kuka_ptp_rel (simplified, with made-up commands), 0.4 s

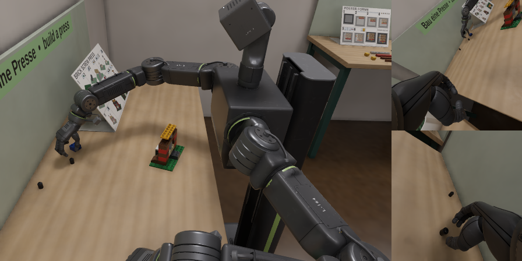R joints 80 35 -94 74 88 -42 -5, 637 -134 53, 0 0 -100, 74 68 0, 29, tips 13 19 105, 20 60 105, 5 60 106, -8 34 56, -18 33 50. L joints 109 119 -93 122 109 -75 -31, 309 440 203, 0 0 -100, -82 57 0, 7, tips 14 -26 91, 15 -53 92, 5 -36 62, -8 -34 56, -18 -33 50. Torso joints 618. Base. Camera 280 715 737, -10 -82 -56, -99 7 8

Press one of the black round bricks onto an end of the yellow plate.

R: PTP_REL {A1 -0.99, A2 -1.47, A3 -2.53, A4 -0.19, A5 -7.00, A6 2.24, A7 11.04}
L: PTP_REL {A1 0.03, A2 -0.04, A3 0.14, A4 -0.01, A5 0.05, A6 -0.12, A7 0.08}
